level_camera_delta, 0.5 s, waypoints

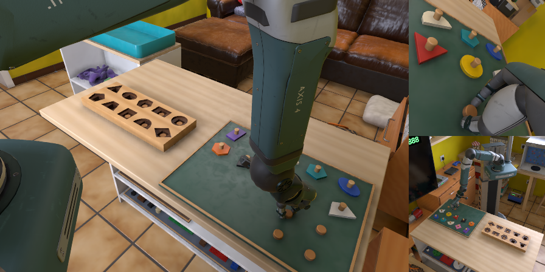R 230 536 364, 0 100 0, 92 1 39, 8, tips 15 31 125, 15 65 125, 6 43 74. Base. Camera 559, 3 64 77, 100 -5 0

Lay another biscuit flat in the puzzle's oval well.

R478460521500494500497t500502500i500498500m500500497 B500500500
